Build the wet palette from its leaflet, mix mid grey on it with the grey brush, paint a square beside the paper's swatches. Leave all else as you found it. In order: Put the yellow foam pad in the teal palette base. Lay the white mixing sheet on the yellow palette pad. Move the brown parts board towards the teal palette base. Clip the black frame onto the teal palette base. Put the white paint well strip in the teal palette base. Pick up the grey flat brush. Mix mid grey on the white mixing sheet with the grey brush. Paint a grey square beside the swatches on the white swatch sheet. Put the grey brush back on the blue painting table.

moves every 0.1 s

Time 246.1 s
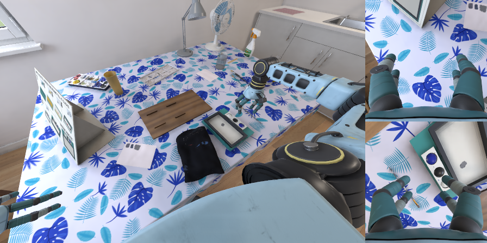C552 R583618362501599487400500498060t519462631i519538631m481537631r481462631e611553299 L389612257498587550600500503112t519566631i519434631m481434631r481566631e408498195 E474552

R459491488494525501500
R459491488494525501500
R459492487494525502500
R459492487494525502500
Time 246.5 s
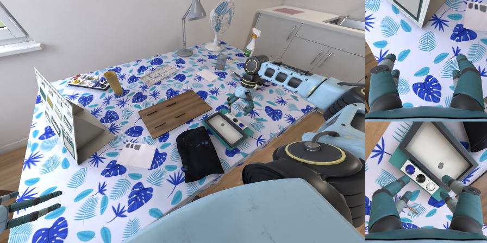C552 R570616358495598481403500526060t519462631i519538631m481537631r481462631e609555301 L389612257498587550600500503112t519566631i519434631m481434631r481566631e408498195 E474552

R459493487494525503500
R459493487494525503500
R459494487494525504500
R459495487494525504500
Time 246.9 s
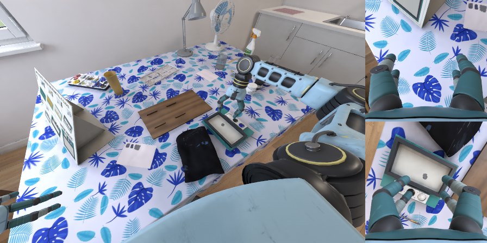C552 R556614354486597478415500552060t519462631i519538631m481537631r481462631e608557303 L389612257498587550600500503112t519566631i519434631m481434631r481566631e408498195 E474552

R459495487495526504500e496501506
R459496487495526505500
R458497487496526505500
R458497486496525506500
